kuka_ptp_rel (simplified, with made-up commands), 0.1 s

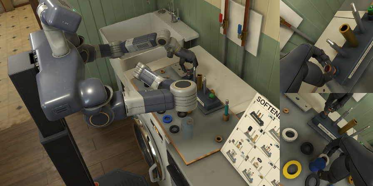R joints 12 87 -103 107 46 -82 98, 434 25 934, 0 0 -100, 100 9 0, 43, tips 15 18 124, 24 76 125, 6 76 125, -10 40 66, -21 39 60. L joints 31 65 -66 80 49 -70 14, 614 111 963, 2 2 -100, -90 43 -1, 17, tips 15 -31 124, 24 -62 125, 6 -63 126, -10 -43 56, -22 -42 51. Torso joints 588. Base. Camera 44 -940 1839, 20 74 -64, 92 -37 -15

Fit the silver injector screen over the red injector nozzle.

R: GRIP(43.4)
L: GRIP(1.8)
